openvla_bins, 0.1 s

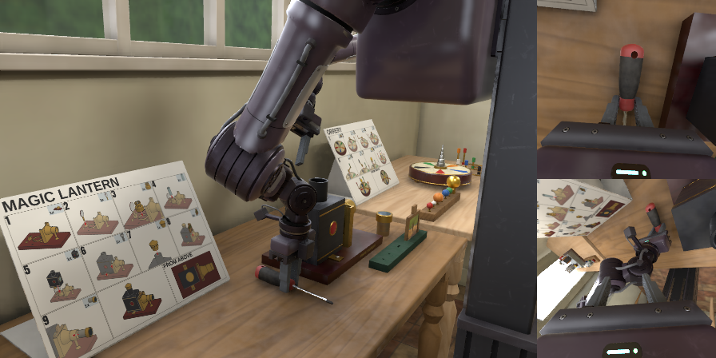R 44 -57 995, -22 86 -46, 80 43 42, 56. L 47 234 1007, -7 96 28, 60 -18 78, 27. Base. Camera 1292, 2 -97 -25

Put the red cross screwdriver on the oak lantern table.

128 128 128 128 128 128 130 128 128 128 128 128 128 97 128 128 128
